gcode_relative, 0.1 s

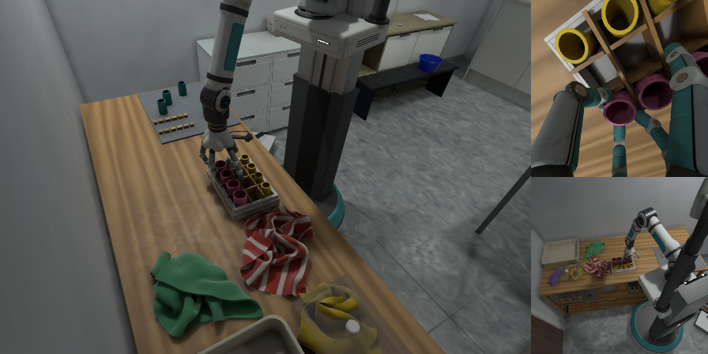R 578 77 70, 1 0 -100, 99 -17 0, 42, tips 0 -29 146, 89 -29 145, 17 24 146, -17 23 146, -90 -29 145. Base. Camera 1054 738 769, -54 -50 -68, -71 70 5

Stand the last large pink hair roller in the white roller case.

G91 G1 X-0.1 Y-0.4 Z1.7 A0.0 B0.0 C0.0 S49.3
M100 (index) 3.0 -1.0 -1.5
M100 (little) -2.1 -1.2 -1.1
